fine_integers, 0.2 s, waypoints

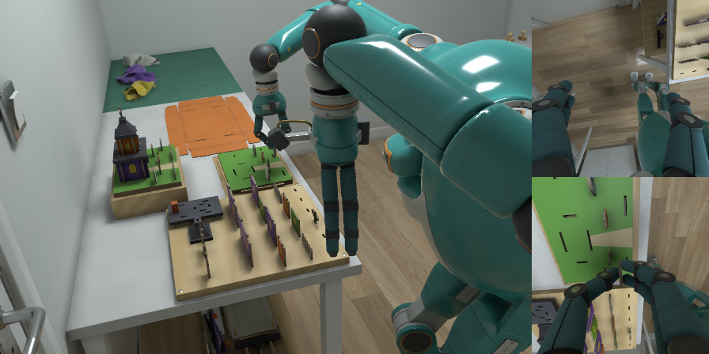R 422 -334 87, -4 0 -100, -97 -25 4, 0, tips 0 -8 145, 12 8 147, -12 9 146. L 329 308 272, 0 0 -100, 0 -100 0, 126, tips 0 75 145, 12 -74 147, -12 -74 147. Base. Camera 392 857 631, 4 -88 -48, -100 -1 -7
42216,-33382,8718,24623,-19175,-495,0,0,-822,14540,1151,779,14665,-1152,891,14638,32913,30766,27199,31388,-4,38,12610,0,7514,14544,1152,-7405,14655,-1151,-7405,14655,0,0,0

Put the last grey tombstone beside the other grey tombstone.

43904,-38379,8318,24614,-19152,-433,31,0,104,14164,1151,86,14382,-1152,241,14379,32921,30772,27209,31392,-5,35,12610,0,7515,14544,1152,-7405,14655,-1151,-7405,14655,-14,-26,-1
